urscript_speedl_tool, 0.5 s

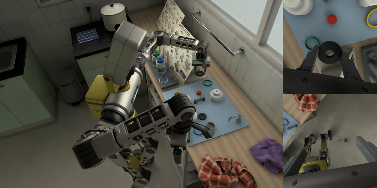R 55 679 368, 0 100 0, -26 0 -96, 110. L 273 1003 1069, 1 100 0, -97 1 22, 48. Base. Camera 1158, -9 74 67, 99 12 0

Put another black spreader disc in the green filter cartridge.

speedl(in_tool([0.000, 0.000, 0.000, 0.00, 0.00, 0.00]), a=5) # right
rq_move(0) # right
speedl(in_tool([-0.024, 0.135, -0.120, 0.00, 0.00, -0.47]), a=5) # left
rq_move(152) # left
set_base([0.000, 0.000, 0.000])
